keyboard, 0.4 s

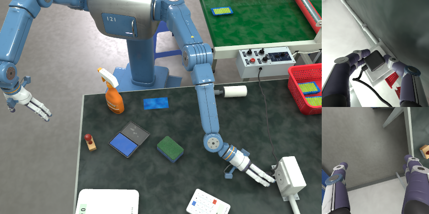R -510 883 597, 0 100 0, 98 0 -21, 126, tips 0 -75 146, 12 74 147, -12 74 147. L 379 969 363, 81 28 -51, 12 78 61, 35, tips 0 27 144, 12 -19 146, -12 -31 146. Camera 1776, 0 82 58, 100 0 0

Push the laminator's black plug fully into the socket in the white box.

L> d9 r1 s1 q2 l1 x15
